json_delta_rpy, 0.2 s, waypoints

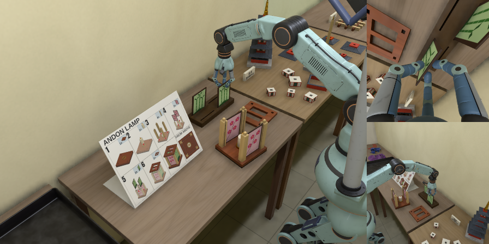R 625 -85 141, -4 0 -100, 100 1 -4, 20, tips 0 -17 146, 16 10 146, -16 9 146. Base. Camera -212 1126 1104, 52 -57 -63, -75 -66 -2

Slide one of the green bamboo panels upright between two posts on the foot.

{"arm": {"position": {"x": 0.0, "y": 0.0, "z": -5.0}, "rotation": {"roll": 0.0, "pitch": -0.1, "yaw": 0.0}, "grip": 0.08, "thumb": {"thumb_x": 0.0, "thumb_y": 5.0, "thumb_z": 0.0}, "index": {"index_x": -4.0, "index_y": -2.0, "index_z": 0.0}, "middle": {"middle_x": 4.0, "middle_y": -2.0, "middle_z": 0.0}}, "base": {"forward": -0.1, "left": 0.0, "turn_left": 0.0}}
